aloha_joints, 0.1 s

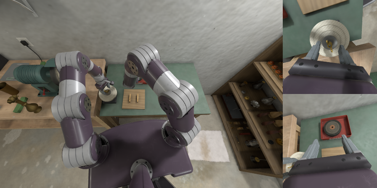R joints -30 30 34 99 55 -36 160, 530 -47 1033, 72 -14 -68, -19 -98 0, 75. L joints -1 52 12 88 0 28 54, 506 179 942, 0 0 -100, -80 61 0, 60. Torso joints 830. Base. Camera 9 -12 1688, 47 -10 -88, -20 -98 0
[-0.024, 0.913, 0.205, 1.530, -0.006, 0.488, 0.949, 0.64, -0.516, 0.515, 0.589, 1.728, 0.968, -0.623, 2.795, 0.80, 0.830, 0.000, 0.000, 0.000]

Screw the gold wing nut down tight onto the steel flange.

[0.013, 0.745, 0.237, 1.679, 0.170, 0.448, 0.756, 0.64, -0.517, 0.514, 0.590, 1.730, 0.969, -0.624, 2.796, 0.80, 0.830, 0.000, 0.000, 0.000]
